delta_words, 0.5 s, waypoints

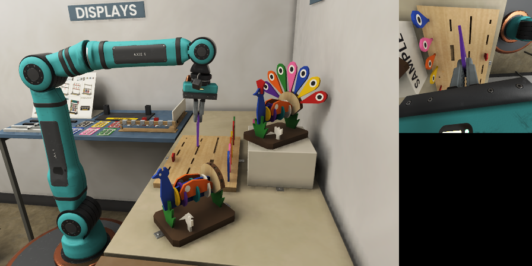R -16 286 917, -11 99 0, -99 -11 -9, 5. Camera 1351, -1 35 94, 100 4 0

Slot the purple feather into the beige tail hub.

R right 4 down 20 near 105 tipnear 11 ccw 5 tipleft 2 close 5
